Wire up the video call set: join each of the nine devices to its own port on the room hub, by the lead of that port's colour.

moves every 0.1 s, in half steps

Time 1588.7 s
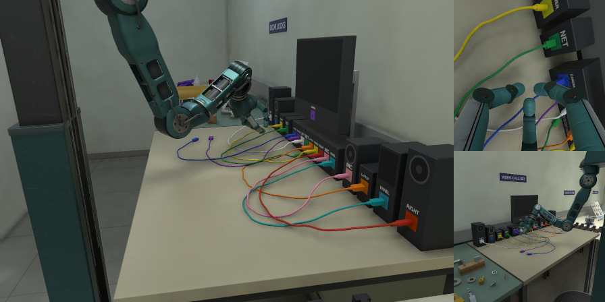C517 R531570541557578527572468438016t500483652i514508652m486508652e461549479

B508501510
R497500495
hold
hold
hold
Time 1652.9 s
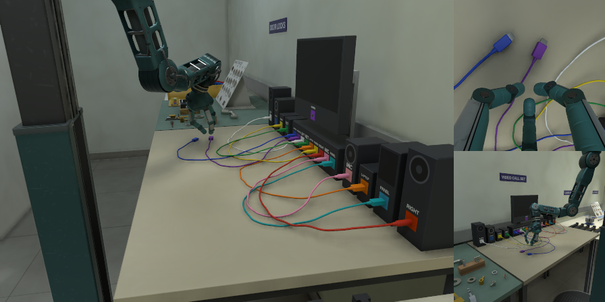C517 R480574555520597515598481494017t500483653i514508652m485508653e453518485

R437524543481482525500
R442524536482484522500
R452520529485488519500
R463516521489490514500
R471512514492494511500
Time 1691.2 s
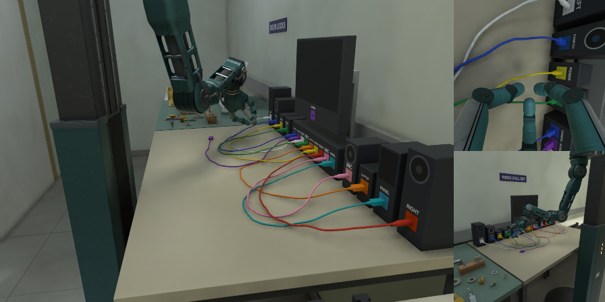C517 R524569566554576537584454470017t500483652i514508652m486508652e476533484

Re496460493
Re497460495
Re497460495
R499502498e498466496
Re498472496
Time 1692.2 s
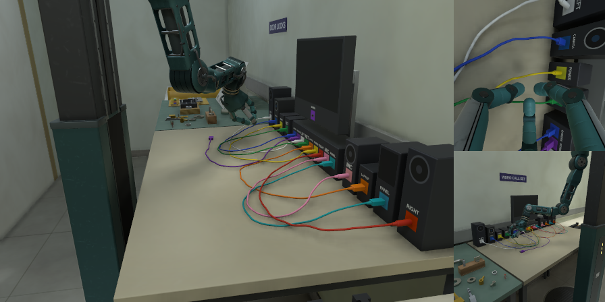C517 R524569566554576537584454470017t500483652i514508652m486508652e475519482

hold
hold
R492502502496496502500
R483504502492492506500
R472506503488486508500
R466506504486482512500
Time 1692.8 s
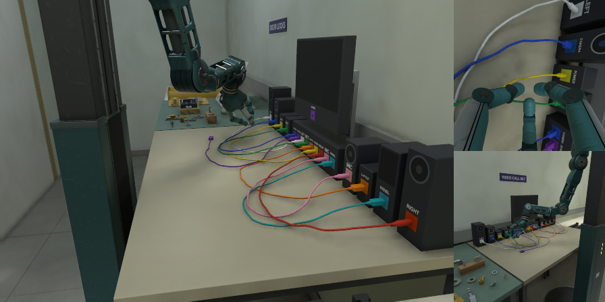C517 R520570566549579536587456477017t500483652i514508652m486508652e475519484

R457506504480480514500
R453508504479478517500
R451510505478476518500
R450512503478474518500
R450512503477474516500
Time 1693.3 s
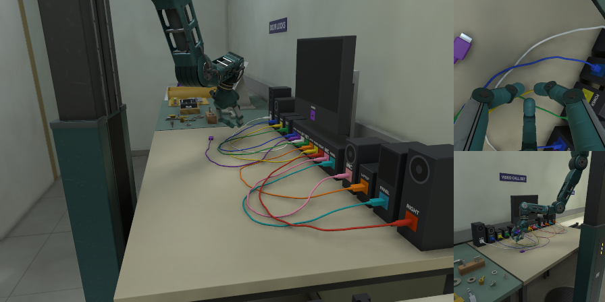C517 R509572567533590529594466501017t500483652i514508652m486508652e478515492

R447516502478476518500
R447516502478476518500
R449518501479474517500
R449518501479474517500
R450518498479476515500
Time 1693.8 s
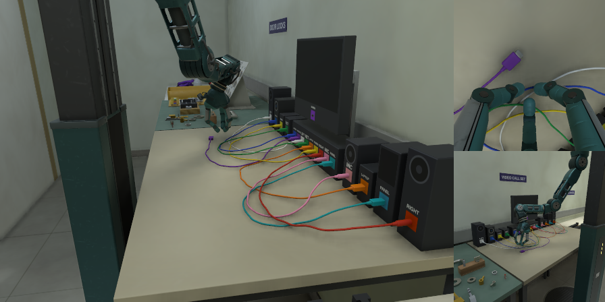C517 R493576567511598514594485530017t500483652i514508652m486508652e479510503

R454516498482480513500
R461514497486484512500
R470512497489486510500
R479510497492490506500
R487506497
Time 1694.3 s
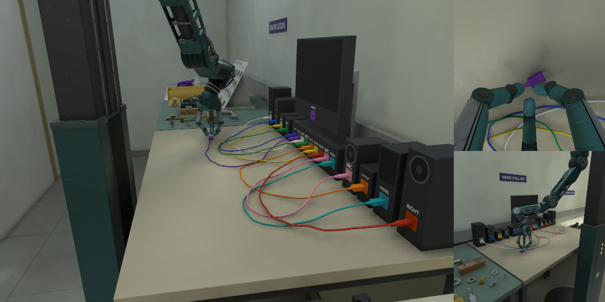C517 R483580566501600503589498545017t500483652i514508652m486508652e479504512

hold
hold
hold
Ri506503499
hold
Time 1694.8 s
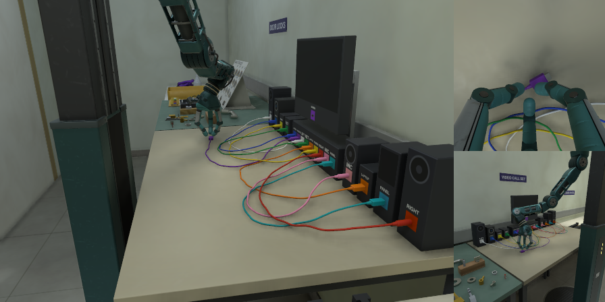C517 R483580566500600502589499545018t500483652i517510652m486508652e479504512

Ri506503499
Ri508505500
Ri509505501
Ri509505501
Ri510506501
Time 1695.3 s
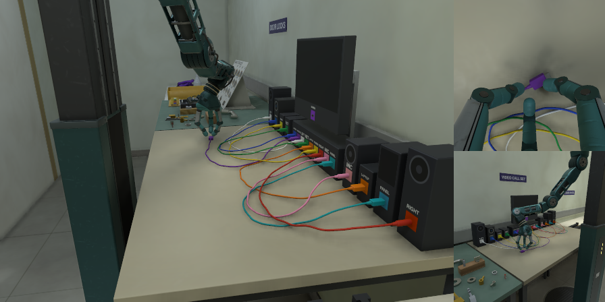C517 R483580566500600502589498545027t500483652i528516652m486508652e479504512

Ri509505500
Ri507504500
hold
hold
hold
R503512496500496500500
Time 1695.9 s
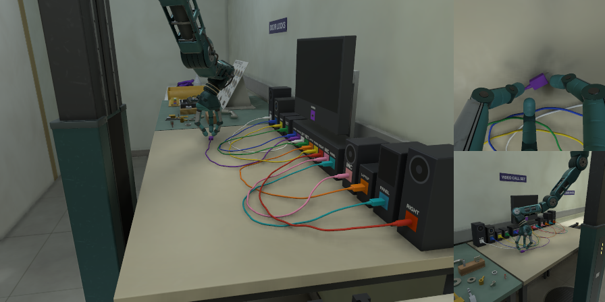C517 R483580566500600502589498545034t500483652i537521652m486508652e479504512

R504522496503492501500
R503524496
R502518499500496500500
R500512500
R500508500
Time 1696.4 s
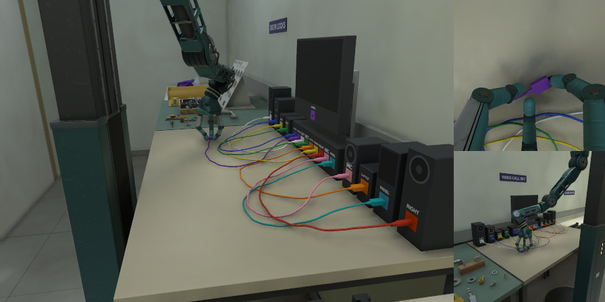C517 R483584565500600503587498549034t500483652i537521652m486508652e480503513

R500508500
hold
Ri499499501
R499504498i498499501
hold
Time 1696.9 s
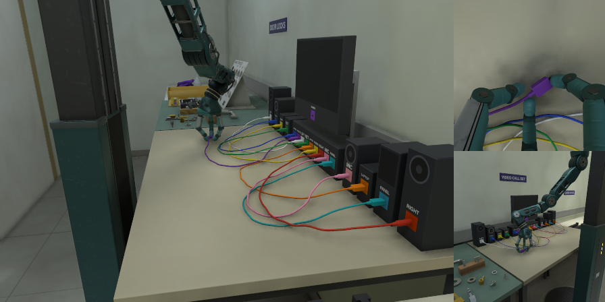C517 R483584565500600503587498549035t500483652i538522653m486508652e480502514

Ri497498500
Rt500507500m506497500
Ri498499499
Rm506497500
Ri501501498
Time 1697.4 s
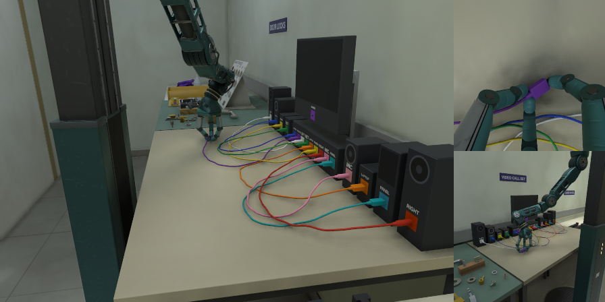C517 R483585565500600503587498549025t500489653i535520652m491505653e480502514

Ri502501499
Ri503502500m502499500
Ri501501501
Ri500500501
hold
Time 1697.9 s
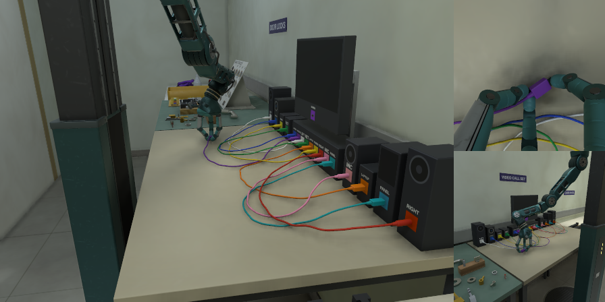C517 R483585565500600503587498549025t500490652i538522652m493504653e480502514

hold
R500502500509500500500
R501502497518500500500i499499500
R501502493524500499500
R501502493530500498500m500500499
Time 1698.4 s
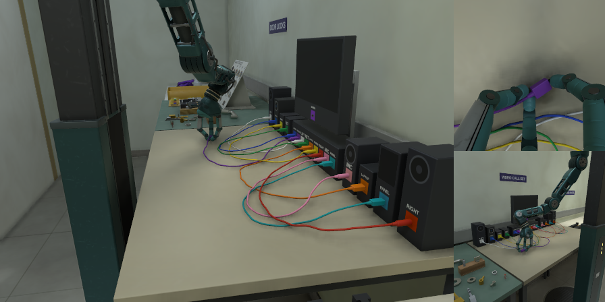C517 R483585565500599513587493549024t500490652i537521652m493504653e478509506

R499502494535500498500m499500499
R499504494536500500500
R500504496536500500500
R502504495536502500500
R502504495535500498500t500500501m500500501
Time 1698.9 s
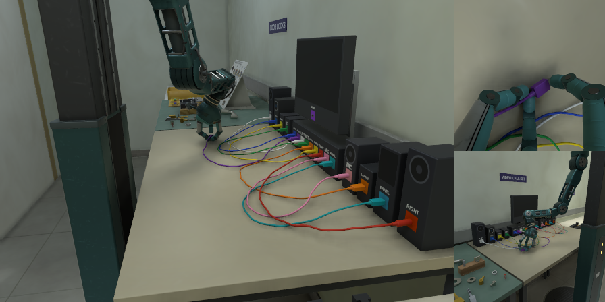C517 R483584564501590544587478544024t500490652i536521652m492504652e473518487

R500506496535500498500
R500506496535500498500t500499501
R499506494535500498500t500498501
R500506496535500498500t500497500
R500508496536500500500t500496500
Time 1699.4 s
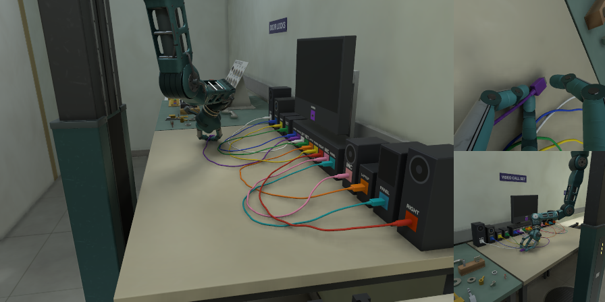C517 R483584564502572570587464535024t500490653i536521652m492505653e469522472

R500508496536500500500
R500508496533500499500
R500506496530500498500t500499501
R502506495524502499500
R501506497513502500500t500502501
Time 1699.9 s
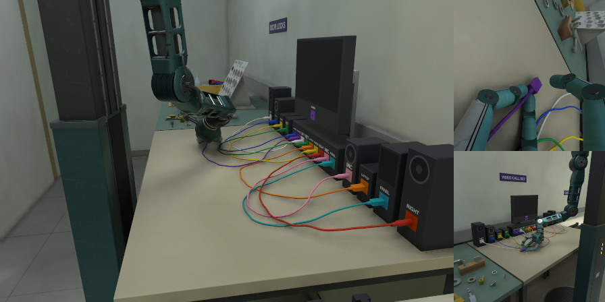C517 R483584563502549587587456523025t500488653i536521652m492505653e466522465

Rt500503501
Rt500503501
Rm501499499
Rt500500499
Rt500498498m502499498
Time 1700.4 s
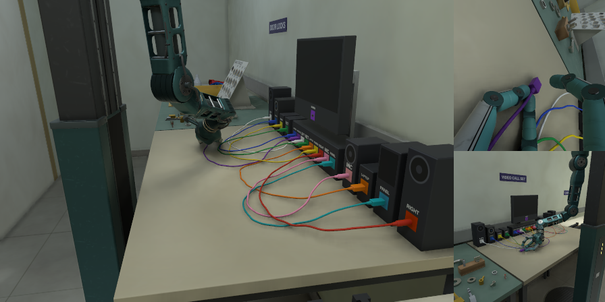C517 R483585563503547588587455522023t500492654i536521652m492504653e465522465

Rt500497498
Rt500499500m501500500
Rm500500501
Rt500500501
Rt500500501
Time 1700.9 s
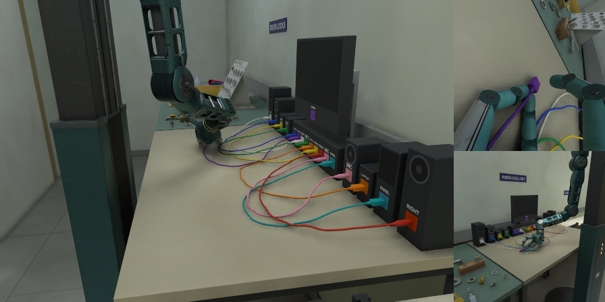C517 R483585563502548588587455522023t500490652i536521652m493504653e465522465

Rt500500501
R500502500500502500500
R498502501500512500500
R496502502502518499500t500499499
hold
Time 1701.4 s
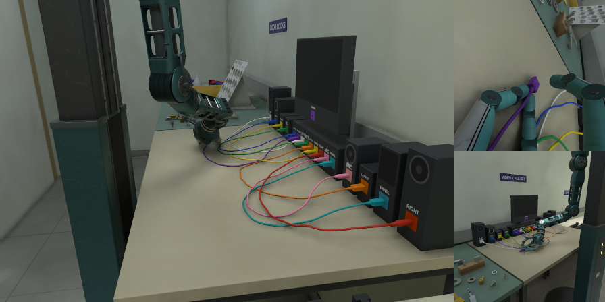C517 R483584563509547588588455515023t500490653i536521652m493504653e464522463

R499502498500504500500t500499498
hold
Rt500501500
Rt500499501i499499500m501499499
Rt500503501i495497502
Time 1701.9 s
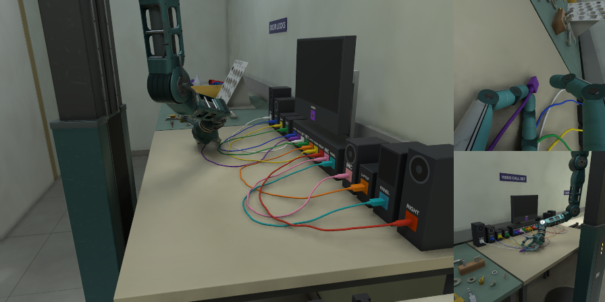C517 R483584563510547588588455514024t500489652i536521652m493504652e464522462

hold
Rt500504500i495497502m501499499
Rt500502500i494497502m502499498
Ri494497502m503498497
Ri494497501
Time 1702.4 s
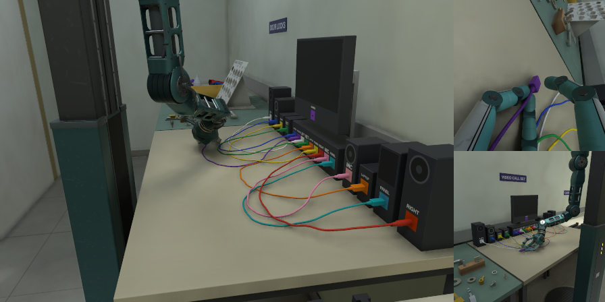C517 R483584563510547588588455514015t500492653i529517656m494503651e464522462

Rt500500499i493496500m501500499
Ri492495500m499500501
Ri492495499
Ri491495498
Ri490494497
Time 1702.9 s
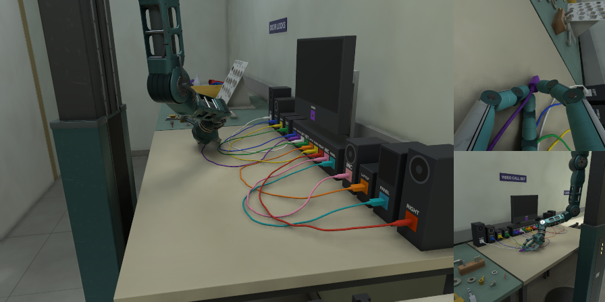C517 R483584563510547588588455514007t500491652i518510655m494503651e464522462

Rt500501500i491495497
Ri493496498
Ri492495497
Ri492495497
Ri491495497
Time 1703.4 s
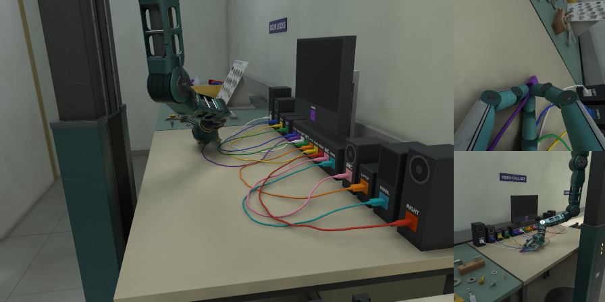C517 R483584563510547588588455514003t500490653i510506654m494503651e464522462

Rt500504498i490494496
R500502500t500506497i489494494
R500496500t500508496i488493493
R500490500t500510495
R500484500t500511494
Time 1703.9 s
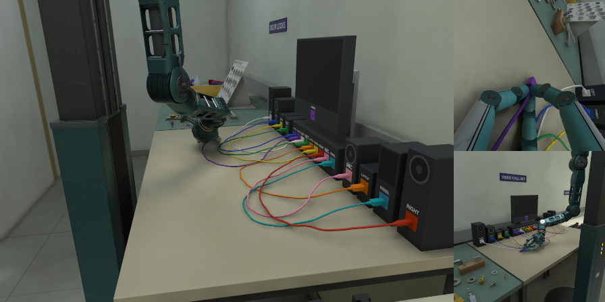C517 R483583563510547588588455514001t500490653i509505654m494503651e463522462

R500482500
R500482500
R500484500t500501500i498499498
R500490500t500502500i497498497
Rt500503499m501499500
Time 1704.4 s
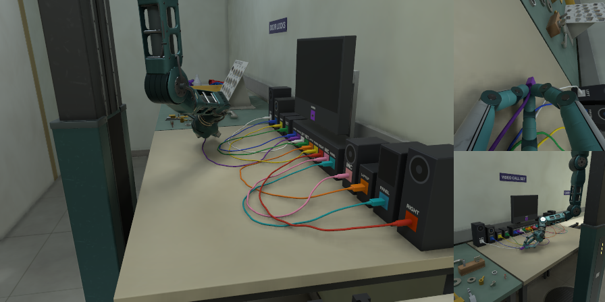C517 R483579563510547587588455514002t500490653i510506654m494503651e462522460

Rt500505498i494496496
Rt500507497i492495495m501500500
R501500502t500507496i490494494
R501486502
R500470500
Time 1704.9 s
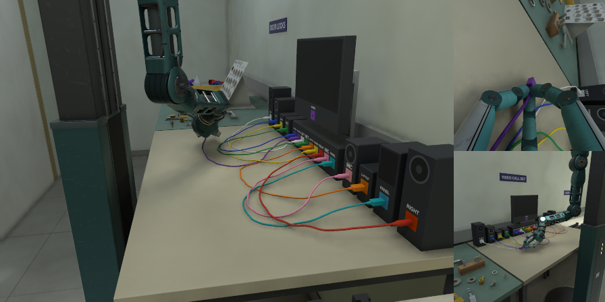C517 R483578563510547587588455514001t500491653i509505653m494503652e462522460

R499450498
R504438496500502500500
R529446481501510497500
R557462462504520494500
R579476447505526493500
